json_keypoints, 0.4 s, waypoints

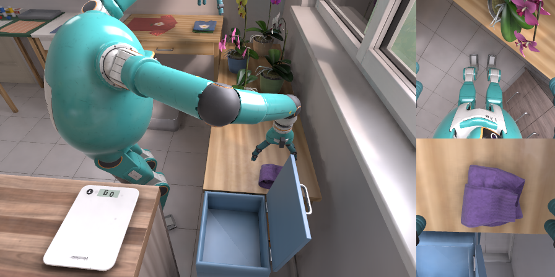R 423 -499 827, -1 2 -100, 86 -51 -1, 123, tips 0 -71 145, 12 70 146, -12 69 146. L 440 -10 1220, 0 0 -100, 0 -100 0, 126, tips 0 75 145, 12 -74 147, -12 -74 147. Base. Camera -74 -920 1505, 35 64 -69, 87 -49 -1
{"right": {"points": [424.1, -501.5, 947.3, 361.6, -463.0, 828.4, 485.1, -535.7, 826.3], "thumb": [0.0, -70.9, 145.3], "index": [11.5, 69.9, 146.4], "middle": [-11.5, 69.3, 146.4]}, "left": {"points": [439.7, -9.6, 1340.3, 439.9, -82.7, 1220.3, 439.9, 63.4, 1220.3], "thumb": [0.0, 75.1, 145.4], "index": [11.5, -74.0, 146.6], "middle": [-11.5, -74.0, 146.6]}, "base": [0.0, 0.0, 0.000]}

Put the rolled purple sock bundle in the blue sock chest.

{"right": {"points": [429.4, -512.7, 879.3, 375.3, -462.0, 760.6, 482.1, -558.1, 758.0], "thumb": [0.0, -71.4, 145.3], "middle": [-11.5, 69.8, 146.2]}, "left": {"points": [439.6, -9.5, 1340.4, 439.7, -82.6, 1220.4, 439.7, 63.5, 1220.4]}, "base": [0.1, 0.0, 0.000]}
